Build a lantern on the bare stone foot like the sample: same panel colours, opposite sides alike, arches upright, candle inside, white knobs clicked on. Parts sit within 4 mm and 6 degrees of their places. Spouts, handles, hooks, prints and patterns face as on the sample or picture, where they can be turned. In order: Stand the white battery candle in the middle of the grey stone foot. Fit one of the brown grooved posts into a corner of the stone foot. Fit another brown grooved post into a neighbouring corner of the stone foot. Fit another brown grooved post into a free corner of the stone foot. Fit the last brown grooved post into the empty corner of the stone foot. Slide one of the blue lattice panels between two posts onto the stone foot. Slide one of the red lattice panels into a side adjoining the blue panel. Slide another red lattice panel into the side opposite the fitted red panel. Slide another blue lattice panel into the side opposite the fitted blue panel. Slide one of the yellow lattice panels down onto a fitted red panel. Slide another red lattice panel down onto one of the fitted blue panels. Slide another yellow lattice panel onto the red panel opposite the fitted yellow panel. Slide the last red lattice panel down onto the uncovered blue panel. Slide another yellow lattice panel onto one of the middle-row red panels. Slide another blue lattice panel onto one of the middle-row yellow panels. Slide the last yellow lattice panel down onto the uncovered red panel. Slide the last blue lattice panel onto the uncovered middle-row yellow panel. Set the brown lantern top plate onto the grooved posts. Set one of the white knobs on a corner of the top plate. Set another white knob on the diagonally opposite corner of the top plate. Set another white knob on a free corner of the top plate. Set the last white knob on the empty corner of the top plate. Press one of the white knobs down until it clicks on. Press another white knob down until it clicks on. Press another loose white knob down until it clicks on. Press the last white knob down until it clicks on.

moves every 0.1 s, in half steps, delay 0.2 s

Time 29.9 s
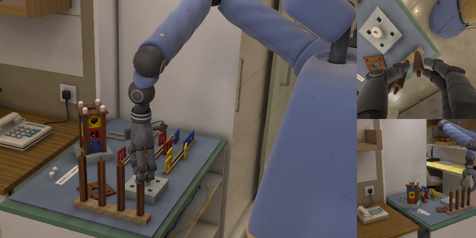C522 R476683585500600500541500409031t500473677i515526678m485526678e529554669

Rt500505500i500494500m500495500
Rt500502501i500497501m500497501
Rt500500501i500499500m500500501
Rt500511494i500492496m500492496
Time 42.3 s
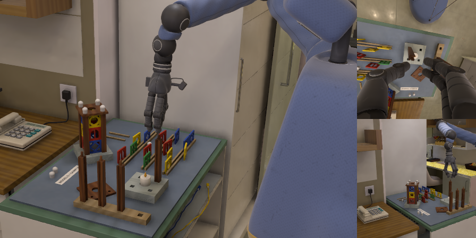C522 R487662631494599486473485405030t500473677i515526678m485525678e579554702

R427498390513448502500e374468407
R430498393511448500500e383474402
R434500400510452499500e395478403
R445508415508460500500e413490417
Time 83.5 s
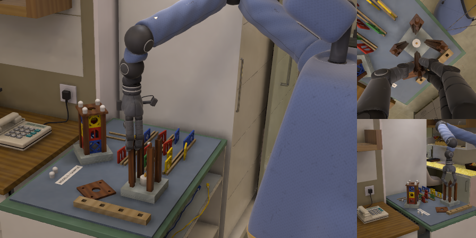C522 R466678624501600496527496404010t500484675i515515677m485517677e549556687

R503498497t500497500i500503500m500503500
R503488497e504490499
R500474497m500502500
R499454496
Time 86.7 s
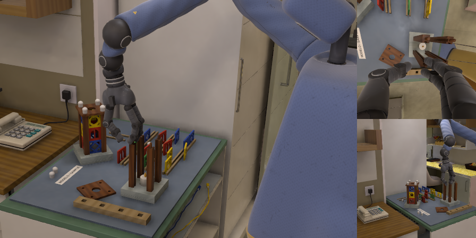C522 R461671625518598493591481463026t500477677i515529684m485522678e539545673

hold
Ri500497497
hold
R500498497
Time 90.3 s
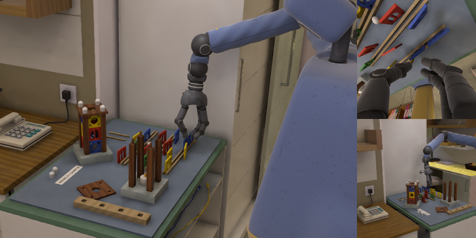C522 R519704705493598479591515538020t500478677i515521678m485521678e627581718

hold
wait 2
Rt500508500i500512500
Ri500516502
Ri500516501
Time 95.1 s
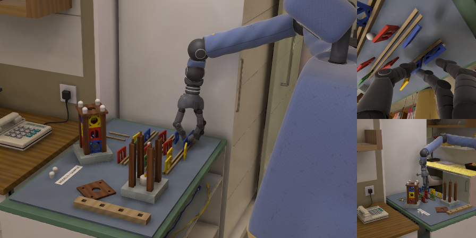C522 R516711713492598480593514534021t500488676i515556678m485508677e625588720

R495428483501490499500
R480420456503476500500
R465420431506460500500e452448490
R455426411507446499500
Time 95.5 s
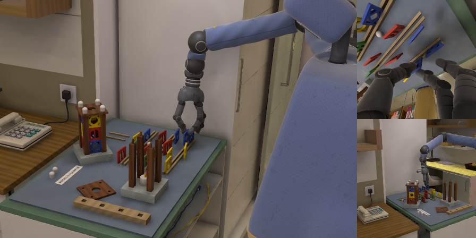C522 R516701712493598480592514537021t500488676i515556678m485508677e626584719

R448434398507438499500
R448442395506436497500
R448440395503436497500e400442470
R449440397502436496500e401438464
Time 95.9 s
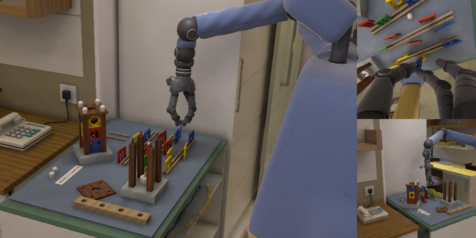C522 R507686695499599483572512568021t500488676i515556678m485508677e613573716

R448440395500436497500e398442459
R448442395499436496500e398444453
R448442395497436494500e397440443
R451442401496440496500e403420426
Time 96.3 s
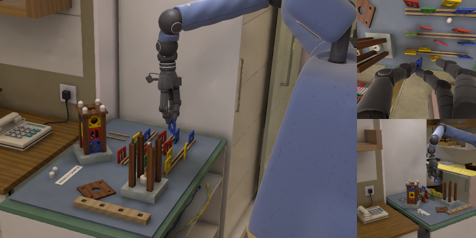C522 R496674673508599487533510594021t500488676i515556678m485508677e592559708

R455446405496444496500e413418419
R463454420496452496500e428422420
R471464437496462496500e443438430
R480474461496474498500e465464456
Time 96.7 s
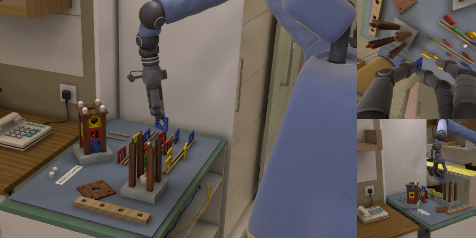C522 R485662652516598491488511599021t500488676i515556678m485508677e571542693

R489486477496486498500
R496492487499494499500
R499496493500498500500
hold
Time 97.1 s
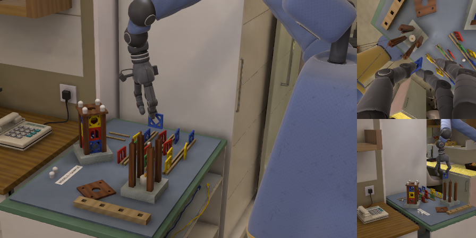C522 R481657643521598492468514594021t500488676i515556678m485508677e562533682

hold
hold
hold
R496496490501498504500
R495492480504498507500
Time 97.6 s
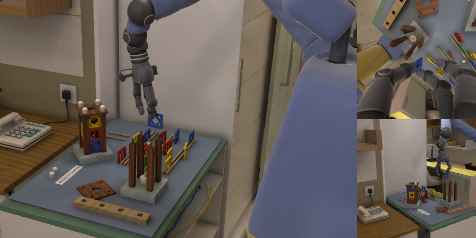C522 R480656642521598492467514593021t500488676i515556678m485508677e562532681

R492490469507496510500
R490492463507496513500
R491506470
R494520481501498504500
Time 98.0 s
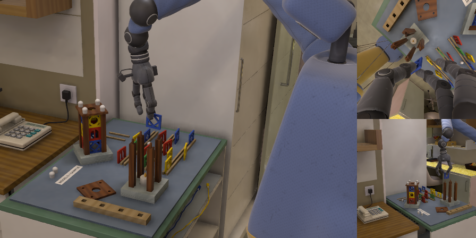C522 R479656639516599495465510593021t500488676i515556678m485508677e562531681

R495526489
R497520494
R500516497
R503510497
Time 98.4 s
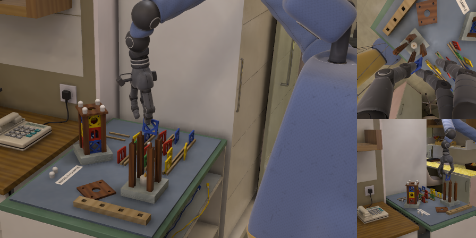C522 R477659635512599497463507593021t500488676i515556678m485508677e560533681

R503506497499500499500
R502502496499500496500
R496506498496500487500
R490510501494500481500
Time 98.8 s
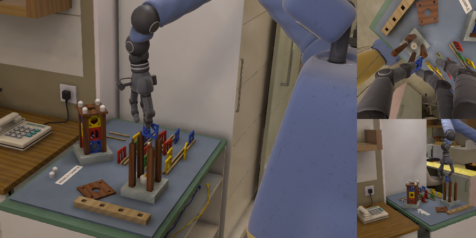C522 R478662635513599497463508593021t500488676i515556678m485508677e559535682

R490508501495502486500
hold
hold
R504494496
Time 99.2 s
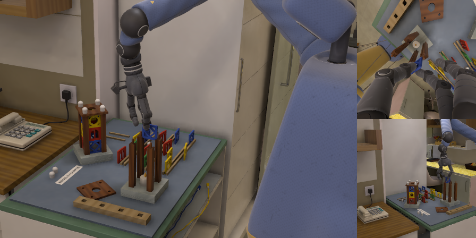C522 R476664635522597493465515592021t500488676i515556678m485508677e553537679

hold
hold
R497500497
hold
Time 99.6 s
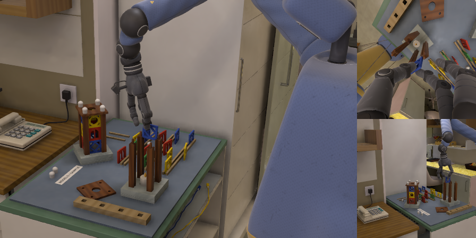C522 R477664635522597493465515592021t500488676i515556678m485508677e553537679

hold
hold
R500502497501496499500
R500508497500494497500
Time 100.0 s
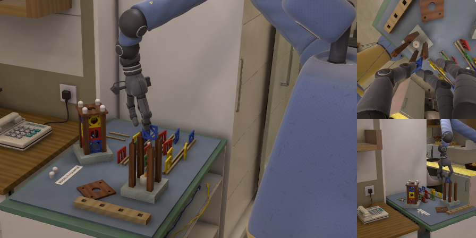C522 R476664635523597493465515592021t500488676i515556678m485508677e553537679

R499514496500496497500
R500520497
R503534497501502501500
R503548497500504503500e490530512
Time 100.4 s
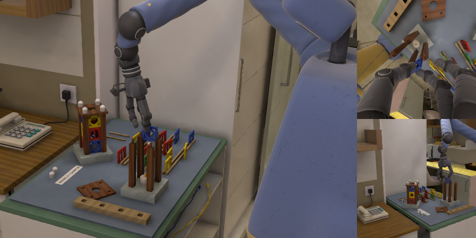C522 R476666635524597493462516591021t500488676i515556678m485508677e551538678

R501558499500504503500
R500562497500504503500
R502566496
R500568497
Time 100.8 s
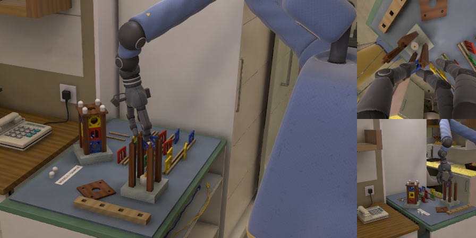C522 R476674635523597493464515592021t500488676i515556678m485508677e549543680

R500562497
R501554499
R501538499
R502522496
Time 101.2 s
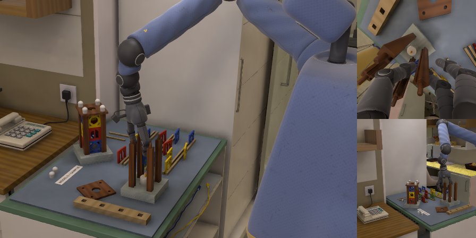C522 R476691635523597493465515592021t500488676i515556678m485508677e545553683

R500508497
hold
hold
hold
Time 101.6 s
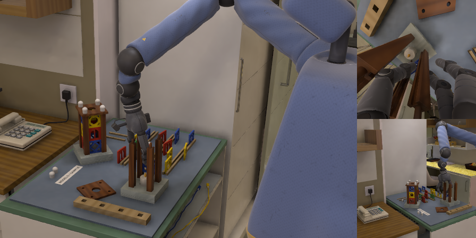C522 R477697635523597493465515592021t500488676i515556678m485508677e543557683

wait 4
Rt500496500m500512501
Rt500494500m500510500
Rt500493500m500509499
Rt500498500m500509500
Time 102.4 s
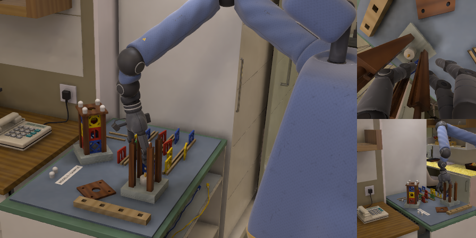C522 R477697636522597493465515592022t500488676i515556678m485508677e543557684

Rt500502500m500505501
Rm500502501
Rt500503500m500499501
hold
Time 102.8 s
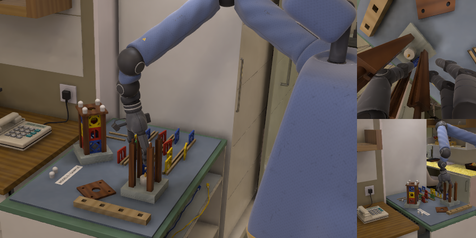C522 R477697636522597493465515592033t500483676i515556678m485521677e543557684

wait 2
R502492496
R502488496
R500480497
R500470497
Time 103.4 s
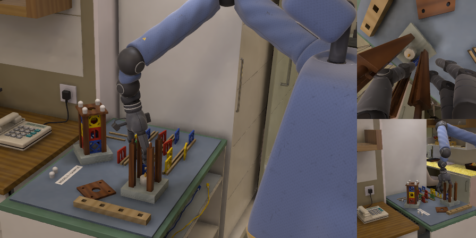C522 R477696635522597493465515592030t500486676i515556678m485520678e543557684

R500450497
R502430496
R502412496e522446485
R500404497
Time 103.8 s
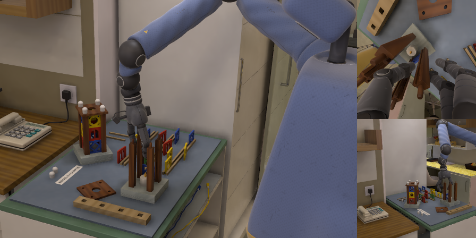C522 R477688635522597493465515592030t500486676i515556678m485520678e545553683

R501398499501502499500
R504406504503506500500
R512448530504526502500
R521494557504548504500
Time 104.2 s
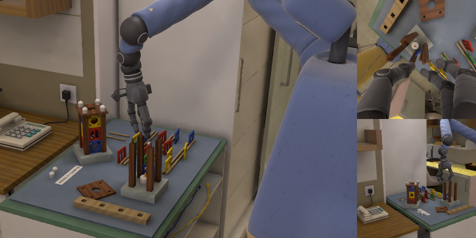C522 R477668636522597493466514593030t500486676i515556678m485520678e551540680

R531532583505566506500
R537548595507576507500e582558579
R537556597507582507500e588564576
R535554596504584507500e593568572
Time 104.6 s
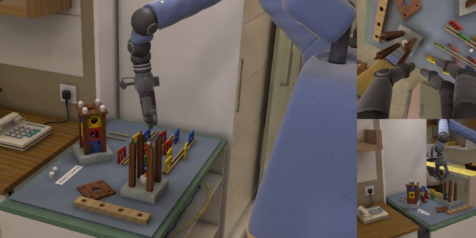C522 R482669650515598490503510599030t500486676i515556678m485520678e564542689

R538556596503584506500
R538556599500584506500
R538558599497584506500
R538556599494582505500e598574545
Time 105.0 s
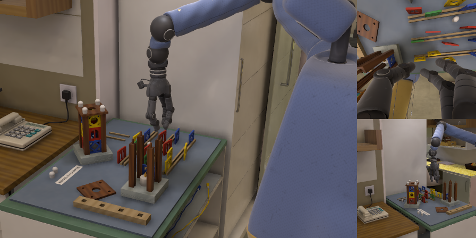C522 R489681671504599487560509579030t500486676i515556678m485520678e584556705

R534550592493576504500e587564534
R530546579493566504500
R522546559494550503500
R516546540496536501500
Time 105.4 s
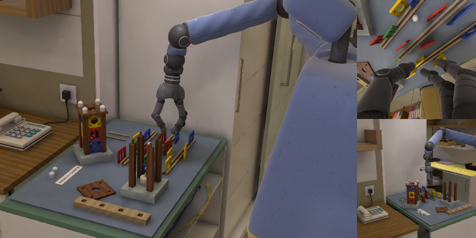C522 R496693692492598483594513532030t500486676i515556678m485520678e604571715

R508538520500520500500
R503526506500506500500
R500512497
hold
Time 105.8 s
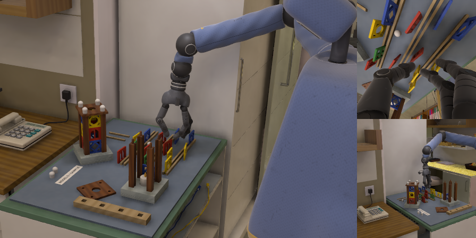C522 R499702700488598482599514510030t500486676i515556678m485520678e613580718

hold
hold
R500498497
hold
hold
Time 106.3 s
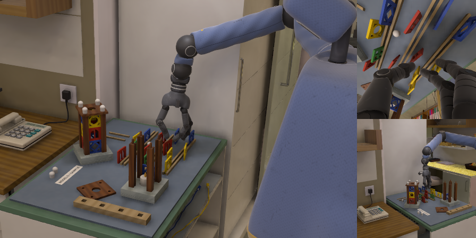C522 R499704700487598482599514510030t500486676i515556678m485520678e613581718

hold
R498498510
R495502521
R495514524
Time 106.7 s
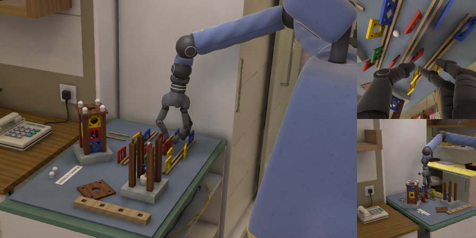C522 R499704700487598482598514510030t500486676i515556678m485520678e612582718

R495524518
R500526508e490512501
R503522500
R503510494
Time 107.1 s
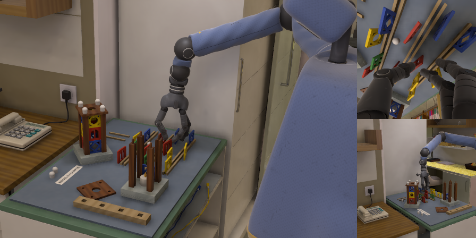C522 R498709705488598482599514510030t500486676i515556678m485520678e611583718

R502502496
R500498497
hold
hold
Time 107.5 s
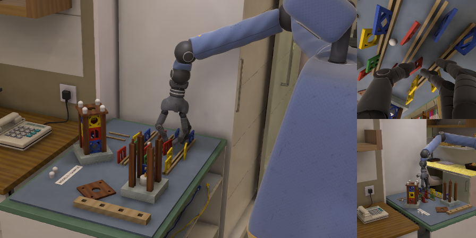C522 R498711705488598482598514510030t500486676i515556678m485520678e610584718

hold
Rt500502500m500488499
hold
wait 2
Rm500497499
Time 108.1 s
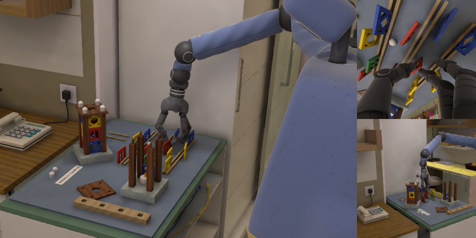C522 R498711705487598482598514510025t500487676i515556678m485513678e610584718

Rm500496498
Rt500502500m500495498
hold
Rt500503500m500495497
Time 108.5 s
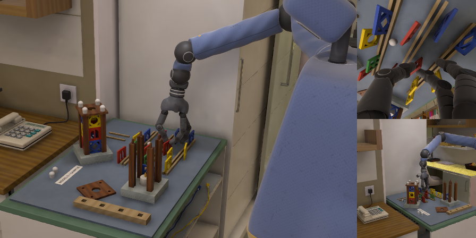C522 R498711705487598482598514510023t500487677i515556678m485509677e610584718

Rm500495498
Rt500503499
hold
R500494497
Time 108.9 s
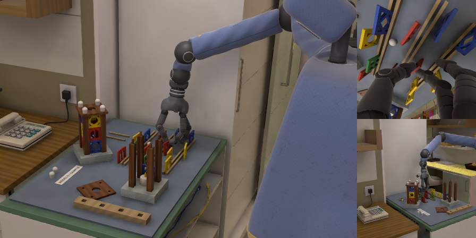C522 R498711705487598482598514510022t500488677i515556678m485508676e610584718

R500484497
R500470497
R500446494
R500424489
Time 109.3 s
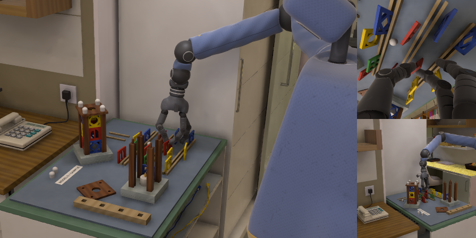C522 R498710705487598482598514510022t500488677i515556678m485508677e611584718

R499406476500498500500e512456492
R500400462
R496400443501496499500
R494408426501492499500
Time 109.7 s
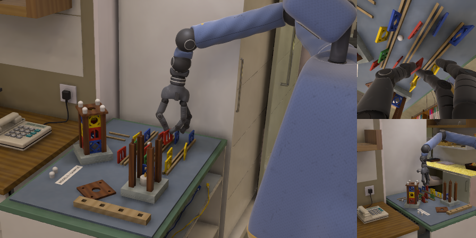C522 R498696703487598482598515510022t500488677i515556678m485508677e614577717

R493420408499490499500e485460487
R493430394499490499500e479462487
R494440385499490499500e474464486
R492442381499490499500
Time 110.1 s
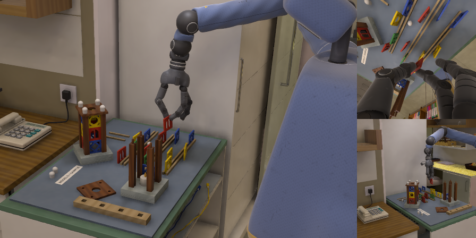C522 R497677688488598483598515515022t500488677i515556678m485508677e614567715

R492444381499490499500
R491442382499490499500
R491444382499490499500e455464479
R492444381499490499500e454460475
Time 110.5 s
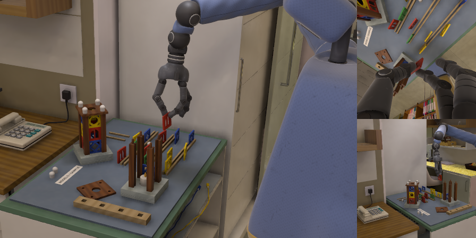C522 R496666667489598482597514521022t500488677i515556678m485508677e607559711

R492444381497488500500e454462475
R491452385497490500500e453468476
R492488406497492500500
R495522431499494499500
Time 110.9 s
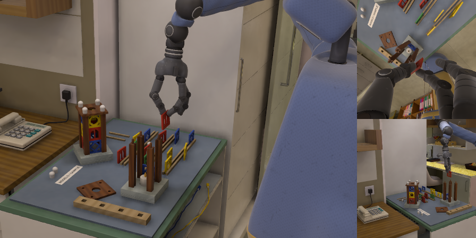C522 R494654643491598482595514528022t500488677i515556678m485508677e597550705

R498534463
R499528484497498500500
R500514494
hold
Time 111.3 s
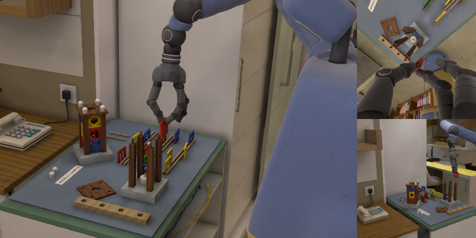C522 R493654625493598481594513533022t500488677i515556678m485508677e587549702

hold
R500498497
hold
hold
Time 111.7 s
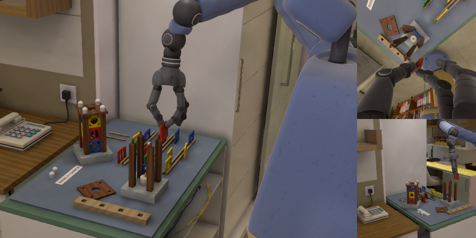C522 R493656624492598480593514533022t500488677i515556678m485508677e587550703

R500498497
hold
hold
R493496498506500500500
R486494500510500502500
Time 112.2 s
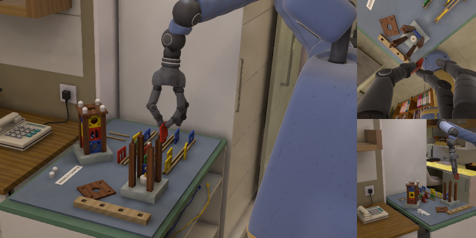C522 R493656625492598480593514533022t500488677i515556678m485508677e587551703

R476490501516498502500
R470492503518498502500e461468470
R473506503514500503500
R484520504507500502500
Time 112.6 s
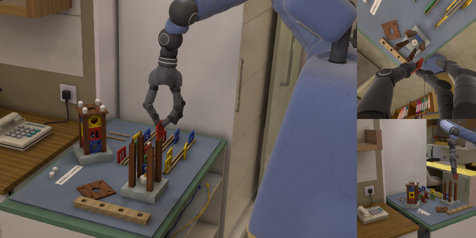C522 R490656625492599486593513534022t500488677i515556678m485508677e582547700

R493524504
R499520501
R500516497
R502512496
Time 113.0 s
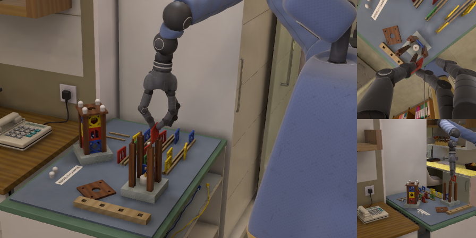C522 R486660627491599492593511535022t500488677i515556678m485508677e577546697

R500506494499500501500
R500502497494500503500
R504504504489500505500
R507508510483500508500
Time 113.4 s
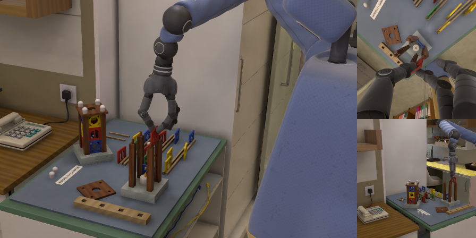C522 R486662627490599492593512535022t500488677i515556678m485508677e576548698

R504506507486500505500
R501502501494500503500
hold
R499496493
